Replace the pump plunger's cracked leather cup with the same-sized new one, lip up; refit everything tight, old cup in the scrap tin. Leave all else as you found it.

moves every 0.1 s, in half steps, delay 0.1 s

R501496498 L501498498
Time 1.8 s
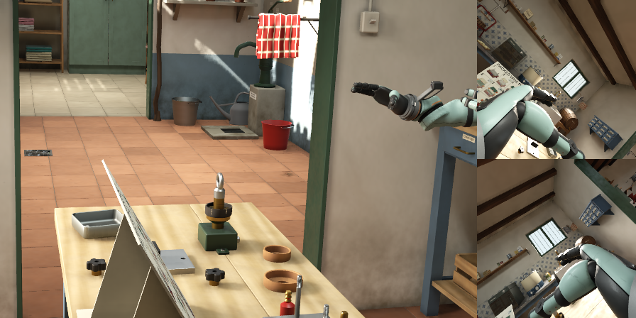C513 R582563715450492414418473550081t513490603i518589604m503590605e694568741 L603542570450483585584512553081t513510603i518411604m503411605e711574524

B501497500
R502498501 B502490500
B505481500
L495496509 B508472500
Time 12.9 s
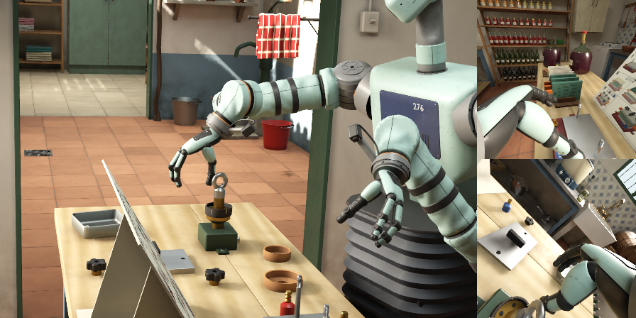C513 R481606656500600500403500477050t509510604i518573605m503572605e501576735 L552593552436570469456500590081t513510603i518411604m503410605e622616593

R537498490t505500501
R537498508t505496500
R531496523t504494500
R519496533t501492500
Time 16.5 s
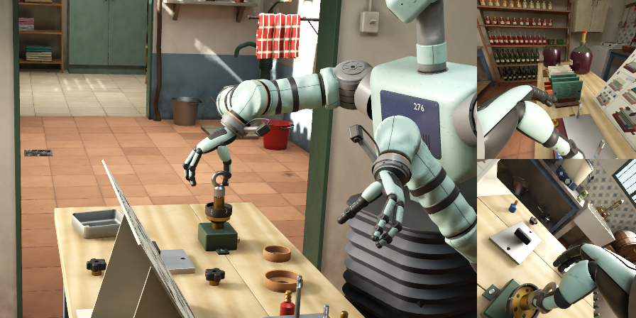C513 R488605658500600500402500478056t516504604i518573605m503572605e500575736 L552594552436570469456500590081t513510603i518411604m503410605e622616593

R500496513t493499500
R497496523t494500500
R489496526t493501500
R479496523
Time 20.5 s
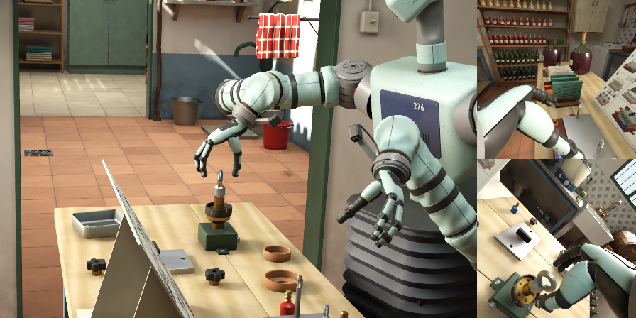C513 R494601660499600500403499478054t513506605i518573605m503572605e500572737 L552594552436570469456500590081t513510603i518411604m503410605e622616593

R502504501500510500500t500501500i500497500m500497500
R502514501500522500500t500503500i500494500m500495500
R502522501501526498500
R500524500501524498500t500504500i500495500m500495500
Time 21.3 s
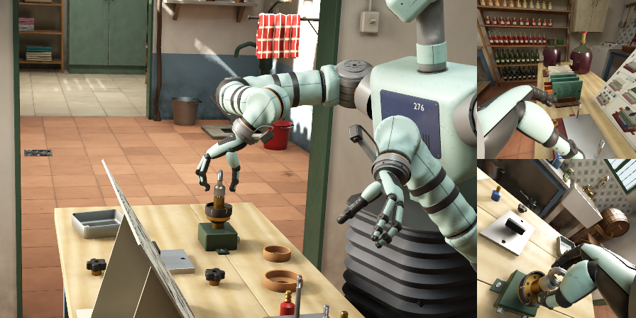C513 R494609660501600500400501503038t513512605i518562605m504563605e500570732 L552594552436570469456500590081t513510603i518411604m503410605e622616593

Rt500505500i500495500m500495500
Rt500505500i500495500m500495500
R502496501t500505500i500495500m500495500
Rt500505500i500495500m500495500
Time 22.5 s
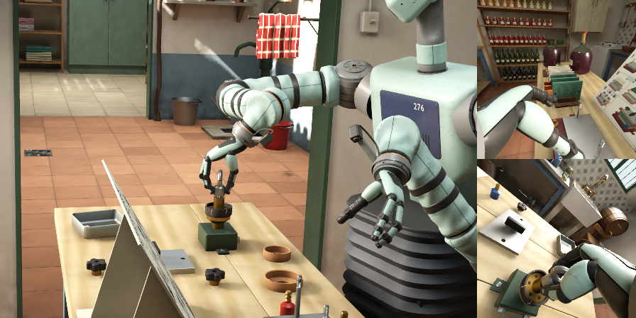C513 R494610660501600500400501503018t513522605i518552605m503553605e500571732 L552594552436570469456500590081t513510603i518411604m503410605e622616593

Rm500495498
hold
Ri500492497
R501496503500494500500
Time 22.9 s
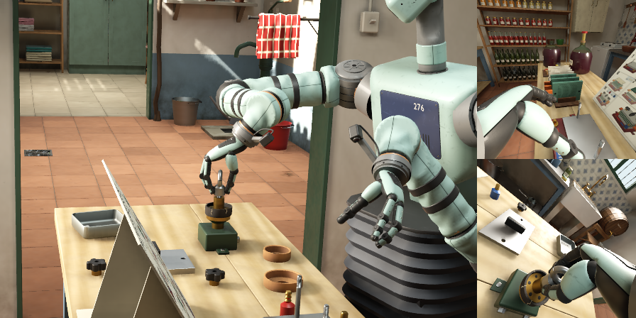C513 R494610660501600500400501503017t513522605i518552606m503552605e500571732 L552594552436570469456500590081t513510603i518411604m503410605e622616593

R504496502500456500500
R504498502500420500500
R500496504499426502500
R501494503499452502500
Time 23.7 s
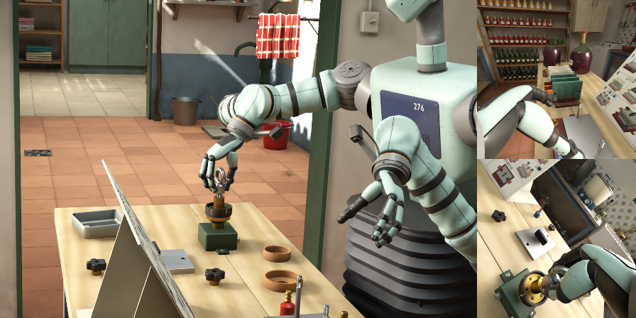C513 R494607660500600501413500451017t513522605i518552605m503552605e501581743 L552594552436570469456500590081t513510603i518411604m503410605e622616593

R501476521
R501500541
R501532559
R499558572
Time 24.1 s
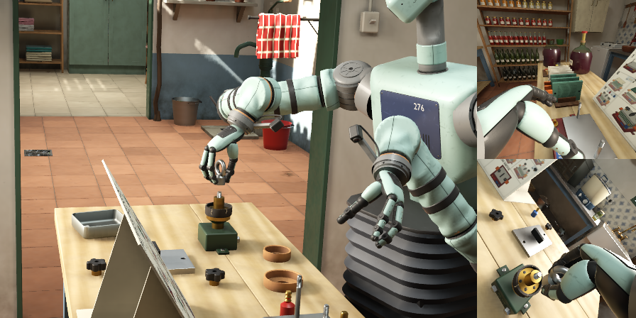C513 R494608667500600500413500452017t513522605i518552605m503552605e501581751 L552594552436570469456500590081t513510603i518411604m503410605e622616593

R499570576
R499570574
R500560565501500498500
R501550555
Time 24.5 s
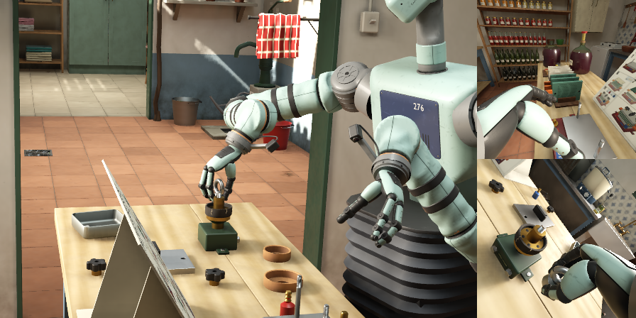C513 R493623683500600500413500451017t513522605i518552605m503552605e507587769 L552593552436570469456500590081t513510603i518411604m503410605e622616593

R501538537
R501524521
R500510509
hold
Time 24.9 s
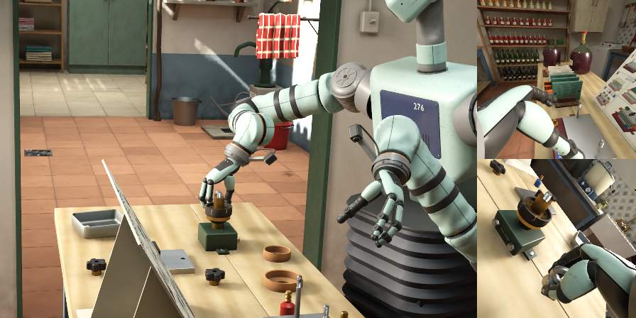C513 R493630689501600501413501451017t513522605i518552605m503552605e510589775 L552594552436570469456500590081t513510603i518411604m503410605e622616593

R502496501
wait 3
R503496499
hold
hold
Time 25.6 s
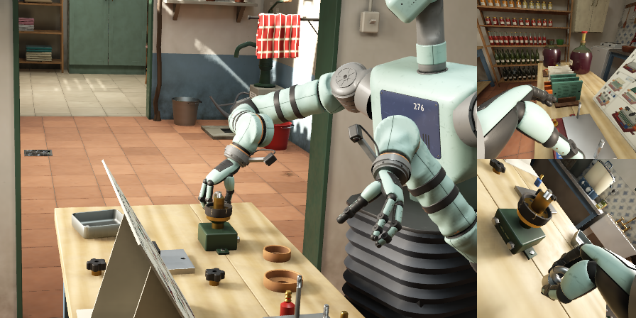C513 R493630688501600501413501452017t513522605i518552605m503552605e510589775 L552594552436570469456500590081t513510603i518411604m503410605e622616593

hold
R502508501499500502500
R502520501
R502526501497500501500
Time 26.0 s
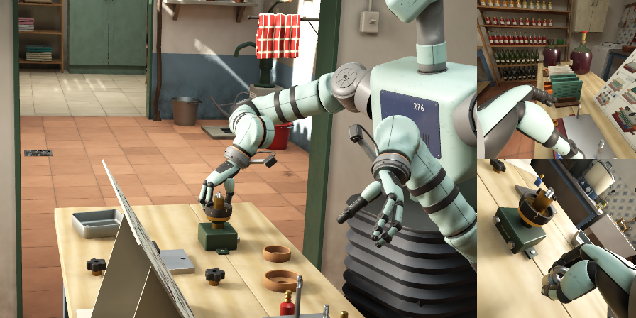C513 R493632688500600500413500452017t513522605i518552605m503552605e511591775 L552594552436570469456500590081t513510603i518411604m503410605e622616593

R502528501
R502524501
R502518501
R502508501
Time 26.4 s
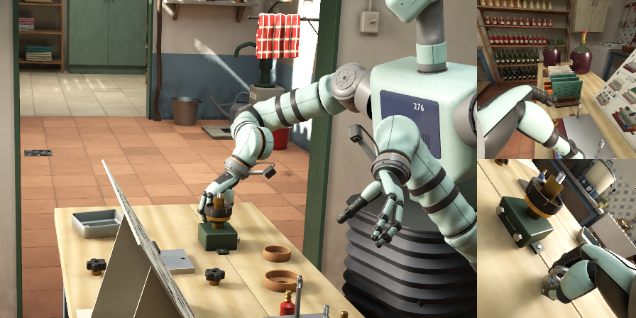C513 R493638688500600499413500452017t513522605i518552605m503552605e512594775 L552594552436570469456500590081t513510603i518411604m503410605e622616593

hold
R502498501
hold
Rt501509498i499494498m501497499
Rt500503500i500498500m500499500
R502496501t500499500i500501500m500501500
Rt500499500i500501500m500501500
R502492501t500498500i500502500m500502500
R502478501t500498500i500502500m500503500
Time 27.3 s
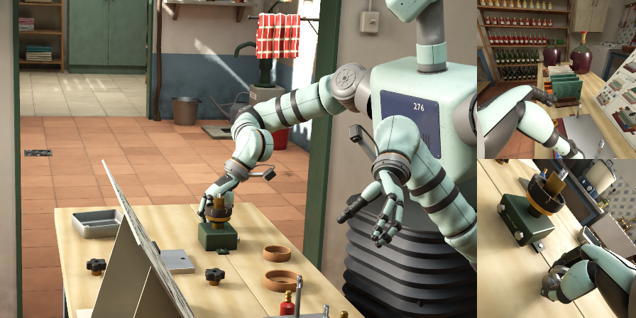C513 R493638688500600499413500452021t513520605i518554605m503554605e512594775 L552594552436570469456500590081t513510603i518411604m503410605e622616593

R502462501t500495500i500507500m500507500
R502448501t500490500i500512500m500512500
R503438499t500487500i500516500m500515500
R503432490500502500500t500490500m500512500
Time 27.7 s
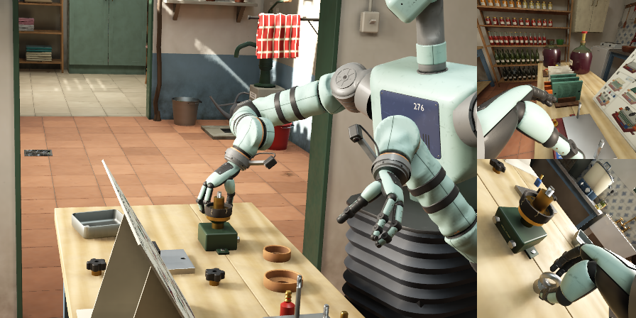C513 R493628688500600499413499452040t512512605i518565606m503565605e510589775 L552593552436570469456500590081t513510603i518411604m503410605e622616593

R501434476500506500500
R503442452500514500500
R503450429501520498500
R503454420502522501500
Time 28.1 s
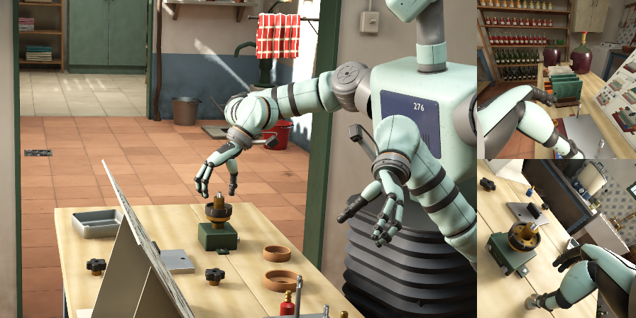C513 R493616678500600499408500460052t512506605i518571605m503571605e504584761 L552593552436570469456500590081t513510603i518411604m503410605e622616593

R505456421502522501500
R506462433500520500500t500501500
R505468448499516502500 L503496504500500500500
R503476463499510502500
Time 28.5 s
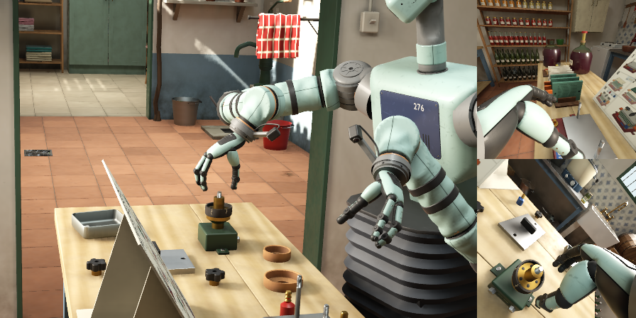C513 R494608663500600500403500475052t512507605i518571605m503571605e501578741 L552594552436570469456500590081t513510603i518411604m503410605e622616593

R503484477498506499500
R501490489498504499500
R501494498
hold
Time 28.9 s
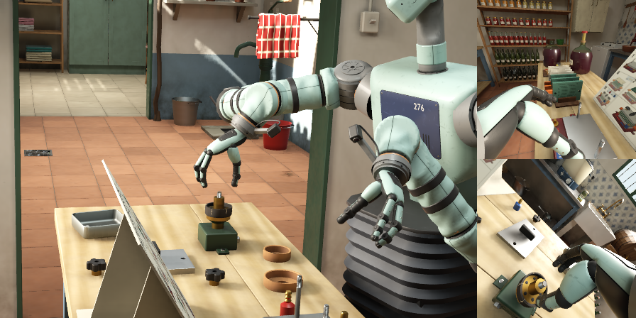C513 R494606660500600500403500478052t512507605i518571605m503571605e501576737 L552594552436570469456500590081t513510603i518411604m503410605e622616593

hold
hold
L502496501
R501498503
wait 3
R503506504t500503500i499495500m500495500
R503516504
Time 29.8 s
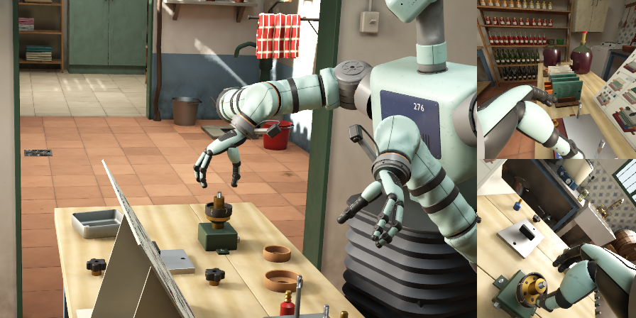C513 R494607660500600500403500478052t512507605i518571605m503571605e501577737 L552594552436570469456500590081t513510603i518411604m503410605e622616593

R501524503m500495500
R501528503t500503500i500495500m500495500
R504526502t500503500i500495500m500495500
R504520502t500503500i500495500m500495500
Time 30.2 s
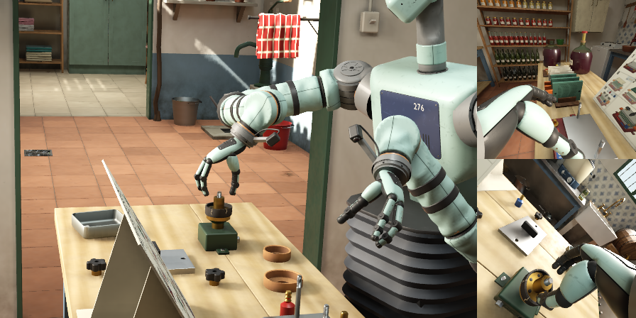C513 R494613660500600500403500478042t513510605i517565606m503565605e502581738 L552594552436570469456500590081t513510603i518411604m503410605e622616593

R501514503t500504500i500494500m500495500
R501506503t500505500i500494500m500495500
R502500501i500494500m500495500
R502498501t500505500i500494500m500495500
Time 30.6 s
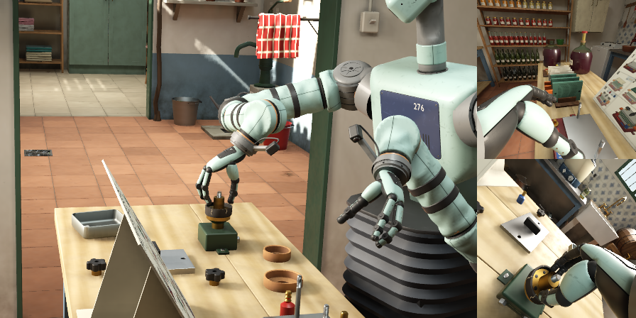C513 R494616660500600500403500478031t513515605i517558606m503559605e502583738 L552594552436570469456500590081t513510603i518411604m503410605e622616593

Rt500506500i500494500m500495500
Rt500506500i500494500m500495500
Rt500507500i500494500m500495500
Rt500506500i500499500m500495500
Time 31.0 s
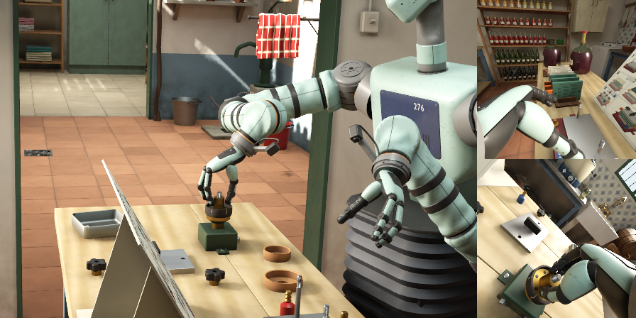C513 R494616660500600500403500478020t513520605i517553606m503553605e502583738 L552594552436570469456500590081t513510603i518411604m503410605e622616593

Rt500501499m500495500
Rt500504499i500498499m500499500
Rt500510498i500491498m501498499
Rt501516496i500488497m501497498
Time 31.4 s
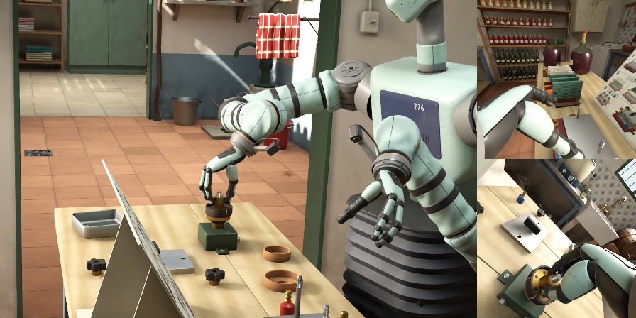C513 R494616660500600500403500478017t513521605i518552606m503551606e502583738 L552594552436570469456500590081t513510603i518411604m503410605e622616593

hold
Ri499489496m500496498
hold
Rt502515496
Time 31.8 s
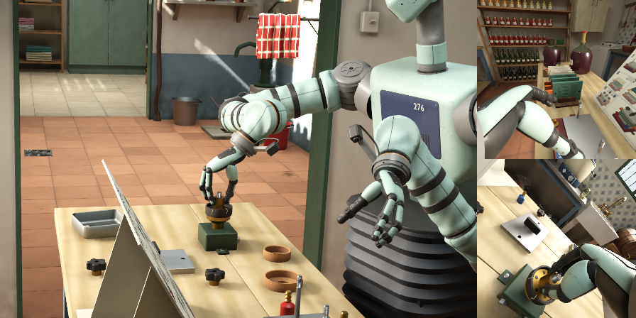C513 R494616660500600500403500478016t512522605i518551606m503550605e502583738 L552594552436570469456500590081t513510603i518411604m503410605e622616593

Rt502516496
R501494503i499489496
R501478503t502516495m500495498
R502458501t502517495e497484492
R504446502i499488496
R504440502t503518494i499487495
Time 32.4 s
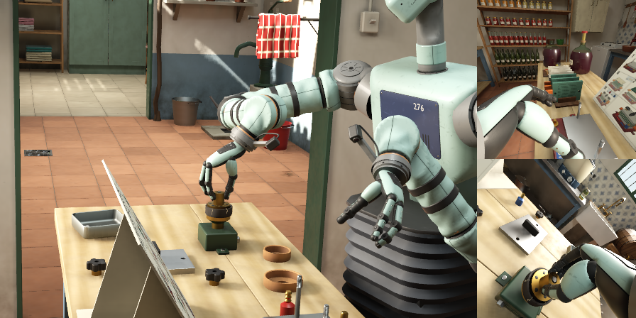C513 R494610660500600500403500478015t512523605i518551606m503550605e501579738 L552594552436570469456500590081t513510603i518411604m503410605e622616593

R504438497t503519494
R504440488i499486495m501494497
R511456463
R519478438
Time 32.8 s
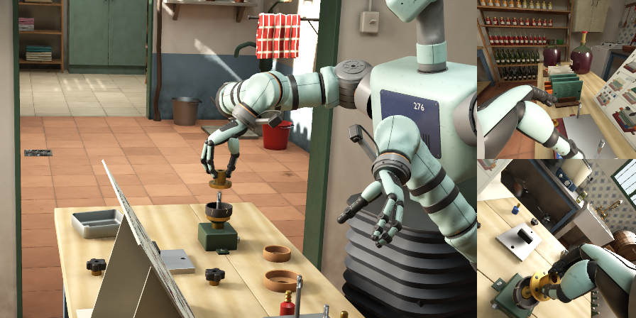C513 R494598658500600500403500478015t513523605i518551606m503550605e500570732 L552594552436570469456500590081t513510603i518411604m503410605e622616593

R520514427e519520424
R519550429
R517576441
R515588454
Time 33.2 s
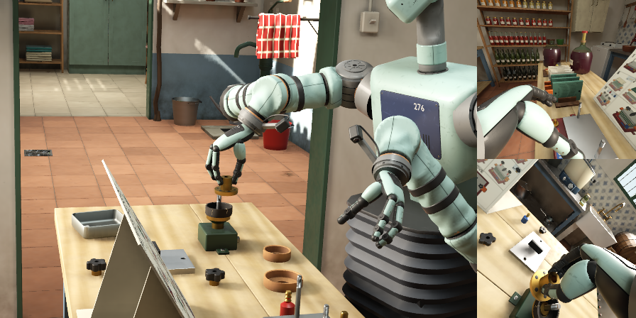C513 R498605642500600500403500478015t513523605i518551606m504550605e505577718 L552594552436570469456500590081t513510603i518411604m503410605e622616593

R513588462
R510580467499498502500
R508568477
R506554488
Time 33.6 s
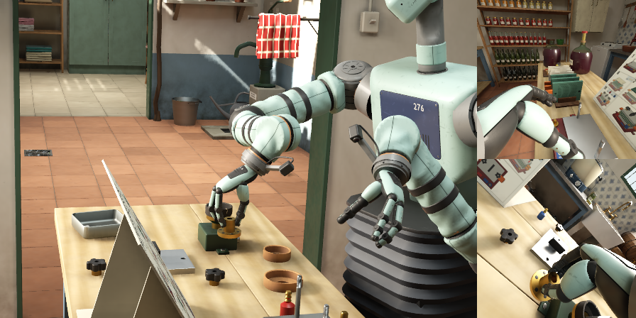C513 R500624633500600501403500477015t513523605i518551606m504550605e511586712 L552594552436570469456500590081t513510603i518411604m503410605e622616593

R504542497
R501532503
R501520503
R501508503
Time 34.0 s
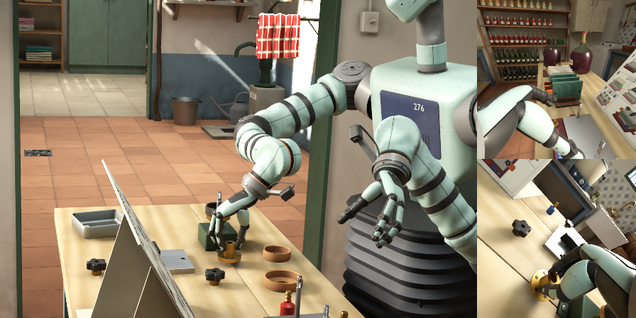C513 R501633632500600501403500477015t513523605i518551606m504550605e513590712 L552594552436570469456500590081t513510603i518411604m503410605e622616593

R501504503
hold
R503498504
hold
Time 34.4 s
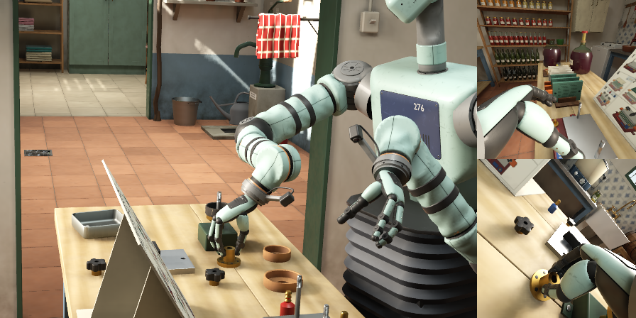C513 R501634632500600500403500477015t513523605i518551606m504550605e513591712 L552594552436570469456500590081t513510603i518411604m503410605e622616593

hold
Rt501514496i499489496m500496498
Rt500505499i500496499m500499499
R501494503t500499500i500501500m500501500
R501490503t500499500i500501500m500501500
R501474503t500499500i500502500m500502500
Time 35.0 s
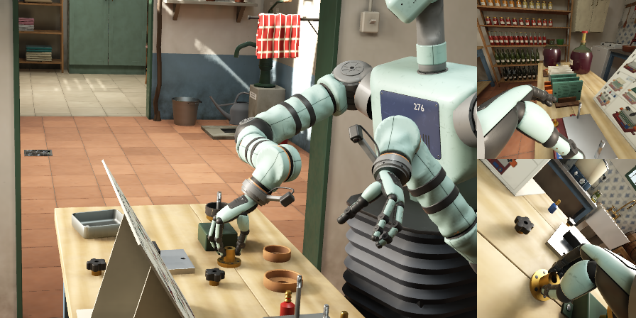C513 R501634632500600500403500477018t513521605i518552606m503551605e513591712 L552594552436570469456500590081t513510603i518411604m503410605e622616593

R503456504t500498500i500502500m500502500
R501444512496506500500t500495499i500507499m500507500
R499440524488510501500t500491499i500512499m500512500
R496446538481516501500t500487499i500516499m500516500
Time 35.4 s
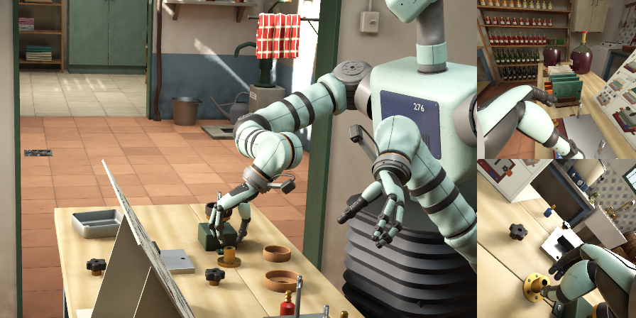C513 R501625633500600498402499480025t513518605i518556606m503556605e510588714 L552594552436570469456500590081t513510603i518411604m503410605e622616593

R496454550477522501500t500484500i500517500m500518500e479494548
R496456554474526502500t500482500i500517500m500518500
R496458554474526502500t500484500i500516500m500516500
R496466554474526502500t500491500m500511500
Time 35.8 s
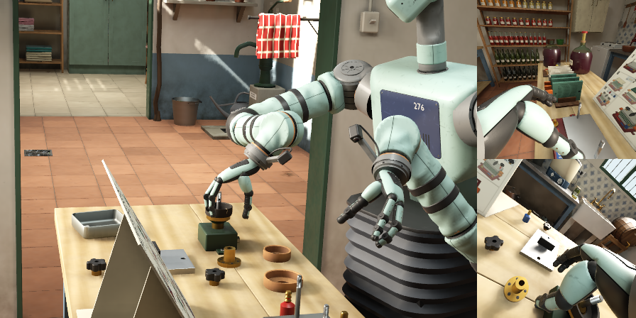C513 R499615643496598479400495497064t513500605i518577606m503577605e506587726 L552594552436570469456500590081t513510603i518411604m503410605e622616593

R495472556474526502500
R495482556474526502500
R497492553472524501500i500499500e504528549
R499496549472524501500e534588538
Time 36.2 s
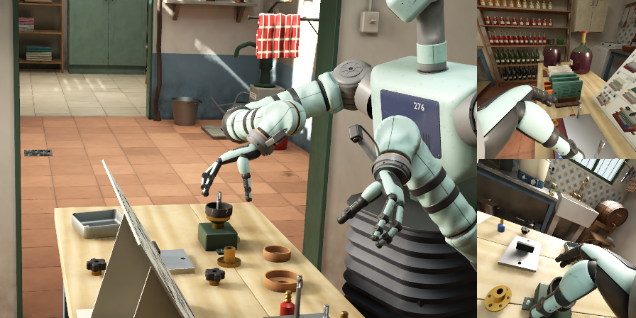C513 R498610654489591461402495516079t513494605i518585605m503585605e505590738 L552594552436570469456500590081t513510603i518411604m503410605e622616593

R498500551474524502500e558616528
R495502549478524502500e557594525
R497500541481522501500e546564520
R500500530486516502500e533540515
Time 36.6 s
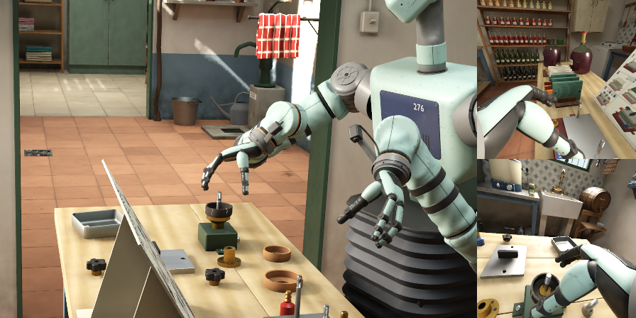C513 R497609664480583447406499533078t513494605i518584605m503585605e516610743 L552593552436570469456500590081t513510603i518411604m503410605e622616593

R501500519492510503500e521524511
R500500509e509510505
R500498504497502501500
R501498503
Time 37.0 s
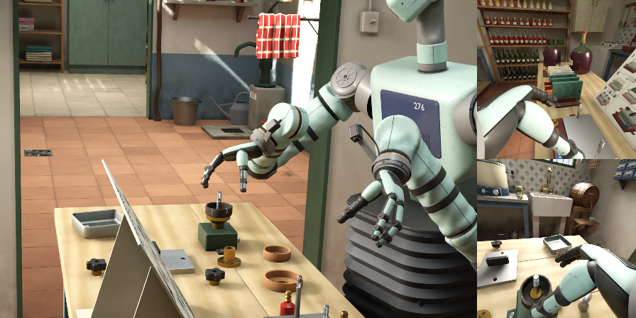C513 R496610667476579444408500539078t513494605i518584605m503585605e519613745 L552594552436570469456500590081t513510603i518411604m503410605e622616593

R502496501500500500500
hold
hold
hold
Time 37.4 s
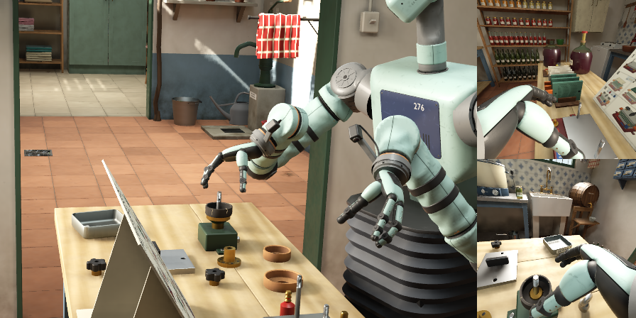C513 R496610667476579444408500539078t513494605i518584605m503585605e519614745 L552594552436570469456500590081t513510603i518411604m503410605e622616593

hold
R500508496t500501500e504506497
R498520487t500506501i500496501m500498500e512512495
R495526484t500502500i500498500e513512493
R496528482t500503501i500498501m500499500e512512495
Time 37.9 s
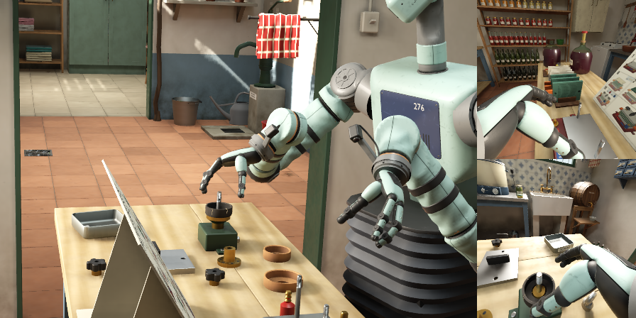C513 R495614664476579444408500539073t513497605i518582606m503583605e521616744 L552594552436570469456500590081t513510603i518411604m503410605e622616593

R495528484t500509501i500495501m500497500e513514493
R496522487t499500500i500501500m500499500e515514492
R498514490t500505500i500497500m500498500e513510493
R498508495t500509500i500495500m500496500e509506496
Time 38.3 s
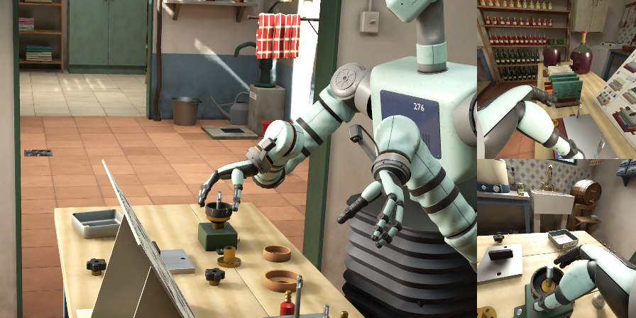C513 R494619661476579444408500539068t513501606i518581606m503582605e524619742 L552594552436570469456500590081t513510603i518411604m503410605e622616593

Rt501514501i499491501m500495500e504504497
Rt500494499i500503499m500501500
Rt500490499
Rt500488498
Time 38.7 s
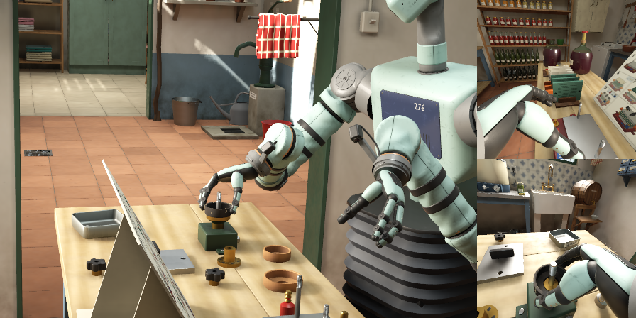C513 R494620661476579444408500539065t513502606i518579606m503580605e525620742 L552594552436570469456500590081t513510603i518411604m503410605e622616593

Rt500494499
Rt500499499
Rt500504500i500496500m500495500
hold
Rt500505500
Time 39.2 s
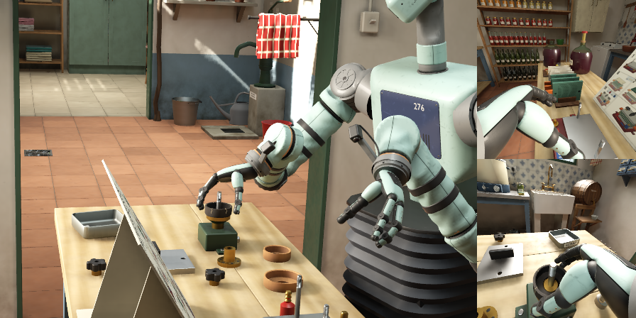C513 R494620661476579444408500539069t513498605i518579606m503580605e525620742 L552594552436570469456500590081t513510603i518411604m503410605e622616593

Rt500504500i500497500m500495500
Rt500504500i500496500m500495500
Rt500504500m500495500
Rt500504500i500496500m500495500
